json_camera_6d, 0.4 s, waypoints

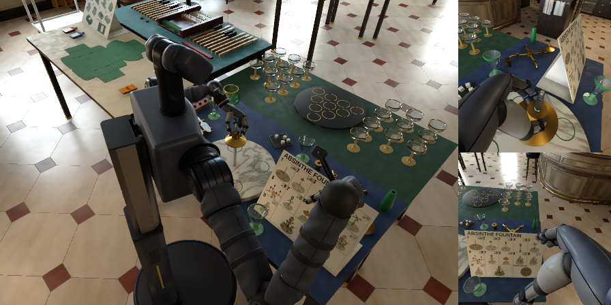R 257 105 860, -23 30 92, 90 -29 32, 96, tips 15 -12 123, 21 106 124, 4 106 125, -13 107 122, -28 104 102. L 30 -84 1466, -4 100 4, -100 -4 0, 27, tips 15 -25 124, 24 -66 125, 6 -68 125, -10 -43 56, -22 -42 51. Base. Camera 1193, 2 -72 -70
{"right": {"position": [0.257, 0.105, 0.860], "rotation": [-0.361, -0.909, 0.208, 0.903, -0.285, 0.321], "gripper": 0.096, "thumb": [0.015, -0.012, 0.123], "index": [0.021, 0.106, 0.124], "middle": [0.004, 0.106, 0.125], "ring": [-0.013, 0.107, 0.122], "little": [-0.028, 0.104, 0.102]}, "left": {"position": [0.030, -0.084, 1.466], "rotation": [-0.002, 0.035, -0.999, -0.999, -0.039, 0.001], "gripper": 0.027, "thumb": [0.015, -0.025, 0.124], "index": [0.024, -0.066, 0.125], "middle": [0.006, -0.068, 0.125], "ring": [-0.010, -0.043, 0.056], "little": [-0.022, -0.042, 0.051]}, "base": [0.000, 0.000, 0.000]}

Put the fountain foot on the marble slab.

{"right": {"position": [0.257, 0.105, 0.861], "rotation": [-0.361, -0.909, 0.208, 0.903, -0.285, 0.321], "gripper": 0.096, "thumb": [0.015, -0.012, 0.123], "index": [0.021, 0.106, 0.124], "middle": [0.004, 0.106, 0.125], "ring": [-0.013, 0.107, 0.122], "little": [-0.028, 0.104, 0.102]}, "left": {"position": [0.029, -0.017, 1.531], "rotation": [-0.002, 0.039, -0.999, -0.999, -0.038, 0.000], "gripper": 0.012, "thumb": [0.018, -0.050, 0.117], "index": [0.022, -0.054, 0.121], "middle": [0.006, -0.055, 0.121], "ring": [-0.010, -0.043, 0.055], "little": [-0.022, -0.042, 0.051]}, "base": [0.000, 0.000, 0.000]}
